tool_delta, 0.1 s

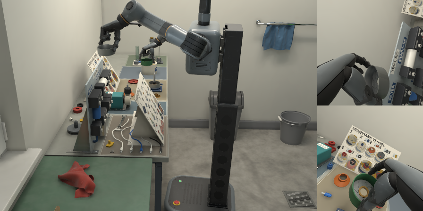R -77 723 2389, -14 98 -17, -99 -12 9, 56, tips 16 -5 124, 27 90 126, 6 45 63, -14 43 57. L -241 434 1639, -27 90 -33, 85 7 -52, 51, tips 17 -2 124, 28 -95 125, 6 -45 63, -14 -43 56. Base. Camera 949, 1 41 91, 100 -1 0

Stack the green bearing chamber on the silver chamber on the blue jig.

R459473512504503480485t502518503i498480500m500500500r500500500 L500500499500500500485t503476500i498522500m500500500r500500500
